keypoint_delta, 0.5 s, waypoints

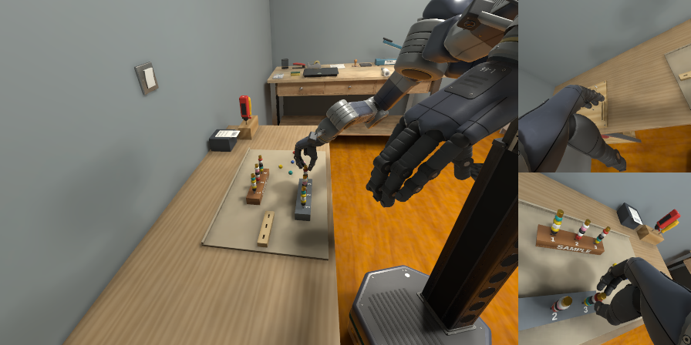R 129 481 757, 1 100 0, -69 1 73, 16, tips 15 31 124, 24 63 125, 6 62 125, -10 41 62, -22 40 56. L 188 195 260, 0 100 0, 99 0 15, 96, tips 15 12 123, 21 -106 124, 4 -106 125, -13 -107 122, -28 -104 102. Base. Camera 1402, -4 55 84, 100 8 0

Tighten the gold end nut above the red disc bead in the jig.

R500500502507499531494499472t500500500i500500500m500500500r500500503l500500503 L501500501 B500500500
